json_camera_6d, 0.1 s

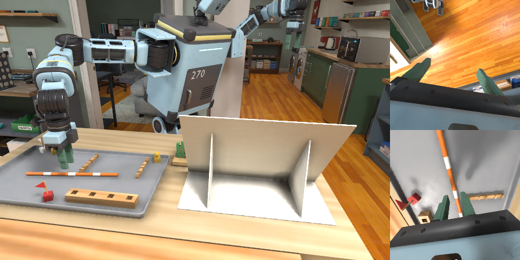R -418 106 809, -1 92 40, 1 -40 92, 28. L 523 -450 1332, -1 92 40, 68 -28 68, 110. Base. Camera 1339, 1 -92 -40
{"right": {"position": [-0.418, 0.106, 0.809], "rotation": [-1.000, -0.012, 0.000, 0.005, -0.395, 0.919], "gripper": 0.028}, "left": {"position": [0.523, -0.450, 1.332], "rotation": [-0.732, -0.278, 0.622, 0.681, -0.282, 0.676], "gripper": 0.110}, "base": [0.000, 0.000, 0.000]}

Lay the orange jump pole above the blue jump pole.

{"right": {"position": [-0.420, 0.118, 0.814], "rotation": [-1.000, -0.015, -0.002, 0.004, -0.392, 0.920], "gripper": 0.028}, "left": {"position": [0.523, -0.450, 1.332], "rotation": [-0.732, -0.278, 0.622, 0.681, -0.282, 0.676], "gripper": 0.110}, "base": [0.000, 0.000, 0.000]}
